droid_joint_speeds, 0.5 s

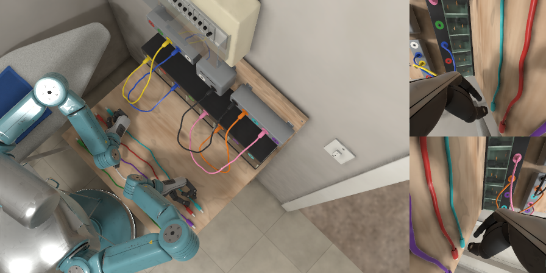R joints 126 32 -132 133 50 -108 86, 470 -298 45, 0 -78 -62, 100 -3 4, 6, tips 15 32 124, 16 63 125, 6 44 74. L joints 121 1 -121 112 67 -111 89, 481 128 45, 5 78 -62, -100 3 -4, 7, tips 15 -31 124, 15 -62 125, 7 -44 74. Torso joints 193. Base. Camera 419 -418 1486, 17 17 -97, 71 -71 0

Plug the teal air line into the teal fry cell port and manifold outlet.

[-0.15, 0.00, -0.11, -0.07, -0.19, 0.04, 0.06, 0.99, 0.000, 0.008, 0.000, 0.000, -0.006, 0.000, 0.000, 0.000, 0.000, -0.13, 0.01, -0.12, -0.04, -0.13, 0.05, 0.06, 0.99, 0.000, -0.009, 0.000, 0.003, 0.008, 0.000, 0.000, 0.000, 0.000, 0.000, 0.000, 0.000, 0.000]
